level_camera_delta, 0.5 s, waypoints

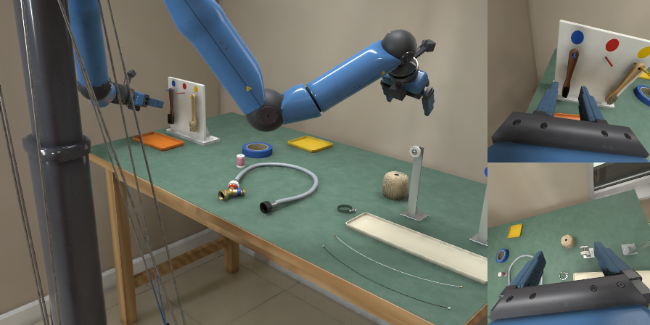R 418 329 1311, 36 70 61, 75 18 -64, 94. L -344 517 2043, 68 36 64, 69 -1 -72, 40. Base. Camera 666, 0 35 94, 100 0 0

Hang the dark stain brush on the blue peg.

R500501501 L492496492499500501500 B500500500
